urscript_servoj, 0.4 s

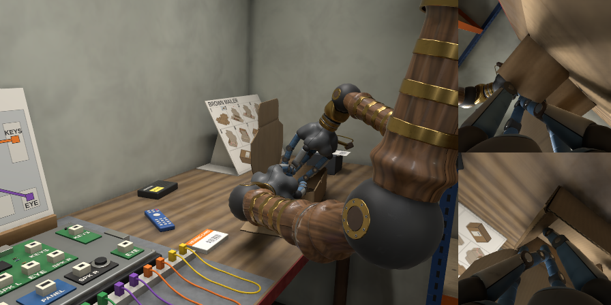R joints -58 22 76 98 -5 -76 -129, 742 -219 69, 52 11 -85, -27 96 -4, 0, tips 0 28 160, 33 6 190, -1 33 189, -38 3 190. L joints 71 11 -91 80 99 -47 -97, 639 -70 70, 40 -91 -14, -5 14 -99, 0, tips 0 -28 161, 33 -5 190, -1 -36 190, -35 -3 190. Torso joints 446. Base. Camera -68 725 401, 75 -62 -22, -63 -78 1
servoj([-1.0116, 0.3917, 1.3248, 1.7147, -0.0813, -1.3328, -2.2471]) # right
rq_move(255) # right
set_thumb([0.000, 0.028, 0.160]) # right
set_index([0.033, 0.006, 0.190]) # right
set_middle([-0.001, 0.033, 0.189]) # right
set_ring([-0.038, 0.003, 0.190]) # right
servoj([1.2360, 0.1859, -1.5925, 1.3957, 1.7252, -0.8246, -1.6887]) # left
rq_move(255) # left
set_thumb([0.000, -0.028, 0.161]) # left
set_index([0.033, -0.005, 0.190]) # left
set_middle([-0.001, -0.036, 0.190]) # left
set_ring([-0.035, -0.003, 0.190]) # left
set_torso([0.446])
set_base([0.000, 0.000, 0.0000])

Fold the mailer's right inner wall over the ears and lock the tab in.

servoj([-1.1698, 0.3262, 1.5069, 1.7503, 0.1569, -1.1490, -2.1538]) # right
set_thumb([0.000, 0.029, 0.158]) # right
set_index([0.033, 0.005, 0.190]) # right
set_middle([-0.001, 0.028, 0.188]) # right
set_ring([-0.032, 0.003, 0.190]) # right
servoj([1.1788, 0.1631, -1.5136, 1.3181, 1.8214, -0.8639, -1.8118]) # left
set_thumb([0.000, -0.030, 0.159]) # left
set_index([0.037, 0.006, 0.191]) # left
set_middle([-0.001, -0.034, 0.190]) # left
set_ring([-0.039, 0.023, 0.189]) # left
set_torso([0.445])
set_base([0.000, 0.000, 0.0001])
